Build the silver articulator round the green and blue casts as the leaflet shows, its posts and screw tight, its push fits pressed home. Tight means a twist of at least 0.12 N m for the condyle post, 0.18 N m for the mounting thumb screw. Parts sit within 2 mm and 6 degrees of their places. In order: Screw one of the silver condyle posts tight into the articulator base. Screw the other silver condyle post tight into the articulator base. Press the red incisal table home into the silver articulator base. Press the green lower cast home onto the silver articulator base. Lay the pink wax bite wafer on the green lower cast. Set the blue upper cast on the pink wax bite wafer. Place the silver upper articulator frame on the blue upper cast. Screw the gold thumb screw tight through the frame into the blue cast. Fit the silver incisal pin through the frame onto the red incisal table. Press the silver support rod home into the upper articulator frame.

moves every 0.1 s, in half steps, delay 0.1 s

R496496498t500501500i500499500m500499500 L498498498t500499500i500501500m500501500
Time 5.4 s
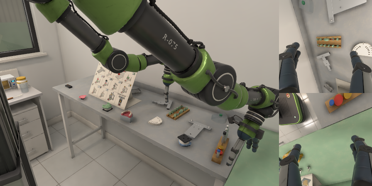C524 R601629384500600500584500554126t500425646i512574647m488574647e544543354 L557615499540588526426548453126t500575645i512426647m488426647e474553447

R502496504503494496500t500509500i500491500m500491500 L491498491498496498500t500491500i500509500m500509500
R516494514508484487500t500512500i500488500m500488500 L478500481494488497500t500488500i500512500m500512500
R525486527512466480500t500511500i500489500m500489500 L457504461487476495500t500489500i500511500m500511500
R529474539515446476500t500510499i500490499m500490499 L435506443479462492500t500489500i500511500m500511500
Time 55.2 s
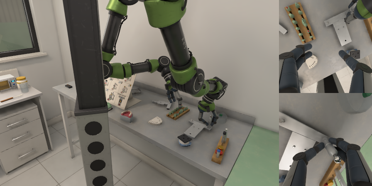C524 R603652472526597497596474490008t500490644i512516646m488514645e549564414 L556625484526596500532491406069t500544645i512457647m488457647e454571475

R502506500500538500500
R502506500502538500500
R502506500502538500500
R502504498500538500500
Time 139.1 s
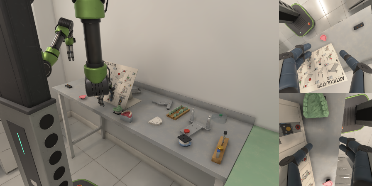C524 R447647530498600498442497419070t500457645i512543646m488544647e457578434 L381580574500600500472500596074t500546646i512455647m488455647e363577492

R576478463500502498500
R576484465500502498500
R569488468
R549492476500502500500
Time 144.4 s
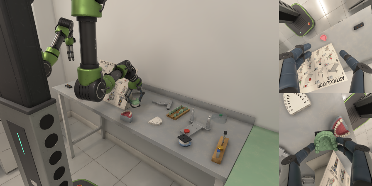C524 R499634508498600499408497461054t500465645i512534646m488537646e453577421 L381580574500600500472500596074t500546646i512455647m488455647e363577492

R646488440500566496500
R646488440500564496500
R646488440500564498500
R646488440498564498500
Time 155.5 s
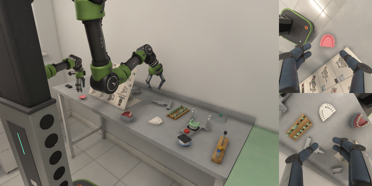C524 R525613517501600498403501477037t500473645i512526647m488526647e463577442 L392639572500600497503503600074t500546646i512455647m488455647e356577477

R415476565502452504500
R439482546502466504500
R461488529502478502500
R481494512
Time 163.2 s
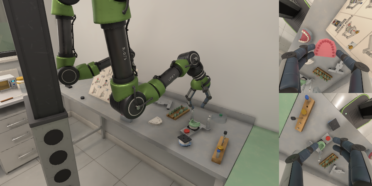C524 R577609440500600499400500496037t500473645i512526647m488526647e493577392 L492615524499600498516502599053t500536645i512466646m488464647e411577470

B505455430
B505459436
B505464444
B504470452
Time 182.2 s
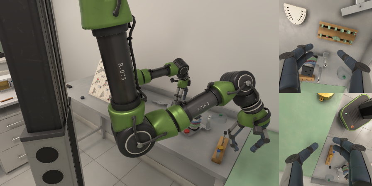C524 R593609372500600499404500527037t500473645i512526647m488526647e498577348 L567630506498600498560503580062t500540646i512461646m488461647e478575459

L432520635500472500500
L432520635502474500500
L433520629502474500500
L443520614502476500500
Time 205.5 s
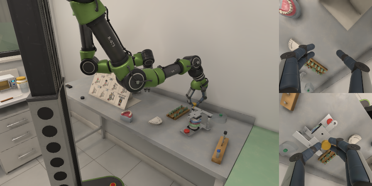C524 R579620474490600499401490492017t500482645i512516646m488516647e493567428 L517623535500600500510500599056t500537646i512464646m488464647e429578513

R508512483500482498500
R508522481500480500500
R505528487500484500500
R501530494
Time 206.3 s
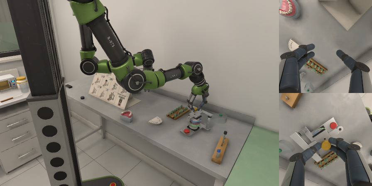C524 R581627471491600498403491479017t500482645i512516646m488516647e493567427 L517623535500600500510500599056t500537646i512464646m488464647e429578513

R498498498
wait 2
R498498498
R500498496
R499500494
R501500494
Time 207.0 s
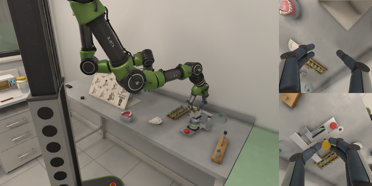C524 R581627471491600498403491479017t500482645i512516646m488516647e493567426 L517623535500600500510500599056t500537646i512464646m488464647e429578513

hold
hold
R498498498
hold
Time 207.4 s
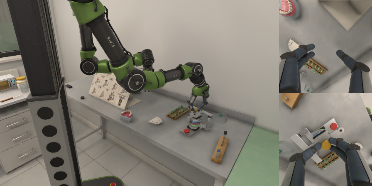C524 R581628471491600498403491479017t500482645i512516646m488516647e493567426 L517623535500600500510500599056t500537646i512464646m488464647e429578513

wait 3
R498500498
R498504498
R498506498
R498508500
R498506500
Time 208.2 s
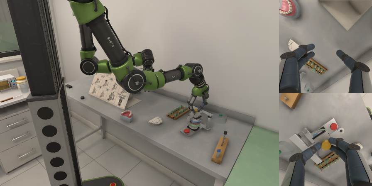C524 R581629470491600498403491479017t500482645i512516646m488516647e493568426 L517623535500600500510500599056t500537646i512464646m488464647e429578513

R498506500
R498506498
R498506498
R498504498
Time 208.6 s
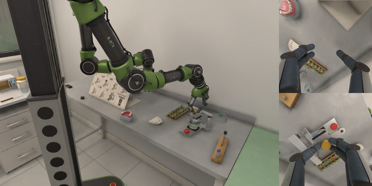C524 R581630471491600498403491479017t500482645i512516646m488516647e493567426 L517623535500600500510500599056t500537646i512464646m488464647e429578513

R498504498
hold
hold
hold
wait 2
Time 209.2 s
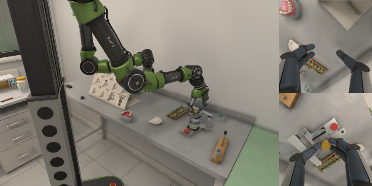C524 R581631471491600498403491479017t500482645i512516646m488516647e493567426 L517623535500600500510500599056t500537646i512464646m488464647e429578513

R498500498
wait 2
R498500498500520500500i500493498m500491497
R498500498500546500500t500509498
R498500496500578500500
R498500496500604500500
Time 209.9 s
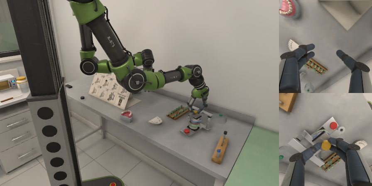C524 R581631470491600499401490495017t500482645i512515646m488516647e494567427 L517623535500600500510500599056t500537646i512464646m488464647e429578513

R498502496500618500500
R498502496500624500500
R496502497498626500500
R496500497498628500500
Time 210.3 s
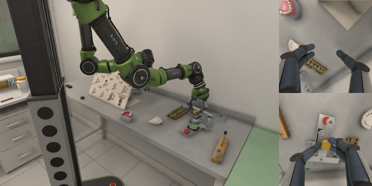C524 R581631470492599507421490561017t500482645i512516646m488516647e498564431 L516623535500600500510500599056t500537646i512464646m488464647e429578513

R496500497498626500500
R496500498498626500500
R494502499500626502500
R494500499500626502500
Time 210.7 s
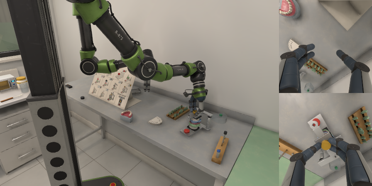C524 R581631470500600510486490598017t500482645i512516646m488516647e505558437 L517623535500600500510500599056t500537646i512464646m488464647e429578513

R494500499500626502500
R494500499500626502500
R494502501500626502500
R496500500502626502500
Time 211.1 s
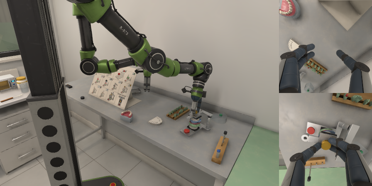C524 R581631470507599507558490581017t500482645i512516646m488516647e514550439 L517623535500600500510500599056t500537646i512464646m488464647e429578513

R496500500502628502500
R496502500502628502500
R496502502502626502500
R496502502504626502500
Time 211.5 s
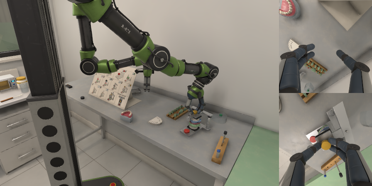C524 R580631471510599500598490518017t500482645i512516646m488516647e518547437 L516623535500600500510500599056t500537646i512464646m488464647e429578513

R498502502504626500500
R498502500504628500500
R498502502502628500500
R500502502504628500500
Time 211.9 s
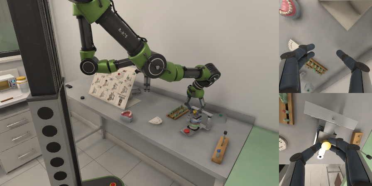C524 R581631471508599493583489445017t500482645i512516646m488516647e514553431 L516623535500600500510500599056t500537646i512464646m488464647e429578513

R500502500504626500500
R500502500504626498500
R500502500502626498500
R500502500502628498500
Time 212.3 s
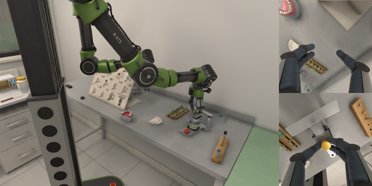C524 R581631471502599490521490403017t500482645i512515646m488516647e506561427 L517623535500600500510500599056t500537646i512464646m488464647e429578513

R500502498502628498500
R500502498502624498500
R500502498502604498500
R500502500502580498500
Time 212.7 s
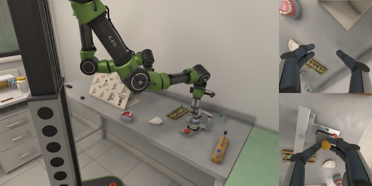C524 R581631471494599491449490415017t500482645i512515646m488516647e498566424 L517623535500600500510500599056t500537646i512464646m488464647e429578513

R500502500502548496500
R500502500500524498500
hold
hold
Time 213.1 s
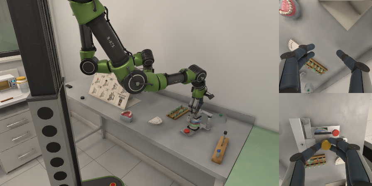C524 R581631471493600494426491433017t500482645i512516646m488516647e495567424 L516623535500600500510500599056t500537646i512464646m488464647e429578513

hold
R498498500500500500500
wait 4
R498498498
hold
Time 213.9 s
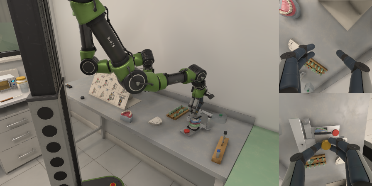C524 R581631471492600494426490433017t500482646i512516646m488516647e495567425 L517623535500600500510500599056t500537646i512464646m488464647e429578513

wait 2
R498500500500498500500t500504499i500497499m500496499
R498502500500492498500t500499500i500501500m500501500
R498498500500474498500t500498500i500502500m500502500
R498494500500452500500t500497500i500503500m500503500
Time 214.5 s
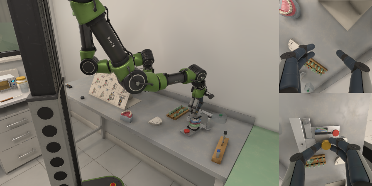C524 R581631471493600493428491431019t500481646i512517647m488518647e495567425 L517623535500600500510500599056t500537646i512464646m488464647e429578513

R496492500500420500500t500496500i500503500m500504500
R496494500502392500500t500495500i500505500m500506500
R496496500502374500500t500497500m500504500
R496496500504368500500
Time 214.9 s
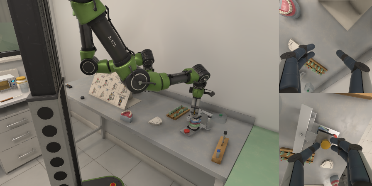C524 R581631471497600490470490405028t500476646i512521647m488522647e497566424 L517623535500600500510500599056t500537646i512464646m488464647e429578513

R496496498504366502500i500502500
R496498498502364502500
R496496498502364502500
R494498499500366502500
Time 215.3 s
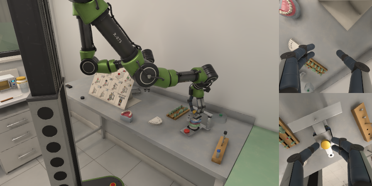C524 R581630471505600492549491413031t500476646i512523647m488523647e506560426 L517623535500600500510500599056t500537646i512464646m488464647e429578513

R494496497500366502500
R496496497500366502500
R496496497500366502500
R498496496498366502500
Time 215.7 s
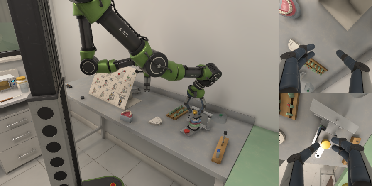C524 R581630470508600499597492477031t500476646i512524647m488523647e515552432 L517623535500600500510500599056t500537646i512464646m488464647e429578513

R498498496498366500500
R498496496498366500500
R498498496498366500500
R498496496498364500500
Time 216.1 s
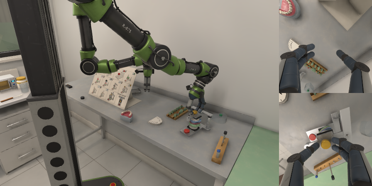C524 R581630470507600505583492555031t500476646i512524647m488523647e519546438 L517623535500600500510500599056t500537646i512464646m488464647e429578513

R500498496500364500500
R500498496500366498500
R502498496500366498500
R502498498498366498500
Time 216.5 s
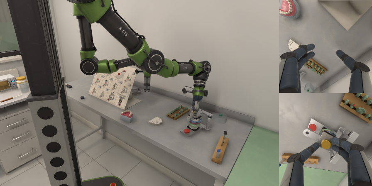C524 R581630470501600509517491598031t500476646i512524647m488523647e512551439 L517623535500600500510500599056t500537646i512464646m488464647e429578513

R502498498498364498500
R500500500500364498500
R500500500500366498500
R500498500502366498500
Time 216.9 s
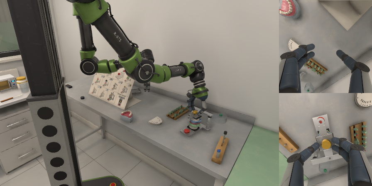C524 R581630470494600506439491579031t500476646i512524647m488523647e503560435 L517623535500600500510500599056t500537646i512464646m488464647e429578513

R500498500502366498500
R500498502502370498500
R500500502502388498500
R500502500502414498500
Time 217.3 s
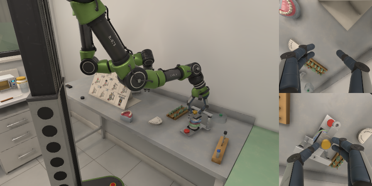C524 R581630470491600500401491511031t500476646i512524647m488523647e495566429 L517623535500600500510500599056t500537646i512464646m488464647e429578513

R500502500502448498500
hold
hold
hold
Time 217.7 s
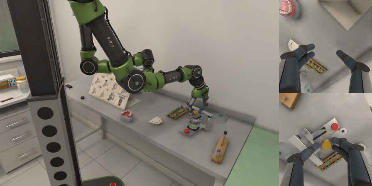C524 R582631471492600498402492480031t500476646i512524647m488523647e493568426 L517623535500600500510500599056t500537646i512464646m488464647e429578513

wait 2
R498498498500502500500t500505500i500496500m500494500
R496498498500504500500t500506500i500495500
R496498500500506500500t500506500i500495500m500494500
R498498500500506500500t500506500i500495500m500493500
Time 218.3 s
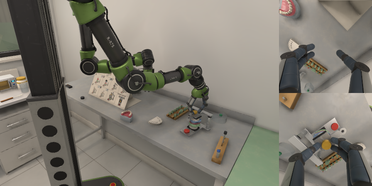C524 R582631470492600499402492482023t500480646i512520647m488519647e493568426 L517623535500600500510500599056t500537646i512464646m488464647e429578513

R498498500500506500500t500501500i500495500m500493499
R498500498500508500500i500495500m500498499
R498500498500526500500t500505498i500497499m500496498
R500500496500550500500t500510496i500496498m500494497
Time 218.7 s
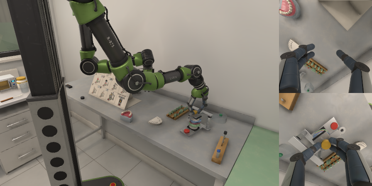C524 R581631471492600499401492486019t500481646i512517647m488517647e493568426 L516623535500600500510500599056t500537646i512464646m488464647e429578513

R498500496500582500500t500511496i500495498m500492497
R498498496500608500500t500509497i500496498m500493498
R498498496500626500500t500508498
R498498496498632498500i500495498
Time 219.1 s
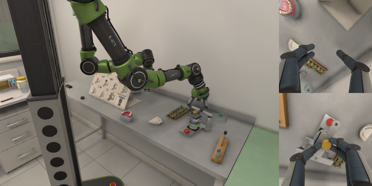C524 R581631470492600504407491536018t500482645i512517647m488517647e495566429 L517623535500600500510500599056t500537646i512464646m488464647e429578513

R496498497498634498500t500509497i500494498m500492497
R496498497498634500500t500510496i500493498m500491497
R496498497498634500500
R496498498498634500500m500491497
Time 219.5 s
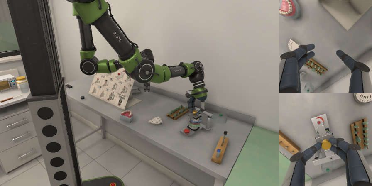C524 R581631470497600508463491593017t500483645i512517646m488517647e503560435 L517623535500600500510500599056t500537646i512464646m488464647e429578513

R494498499500632500500
R494498499500632502500
R494498501500632502500
R496498500500634502500
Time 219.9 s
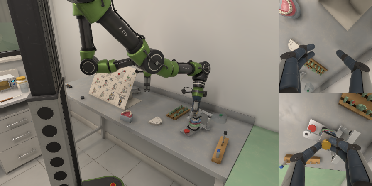C524 R581631470504600507541492591017t500483645i512517646m488517647e512551439 L517623535500600500510500599056t500537646i512464646m488464647e429578513

R496498500500634502500
R496498500502634502500
R496498502502634500500
R496498502502634500500
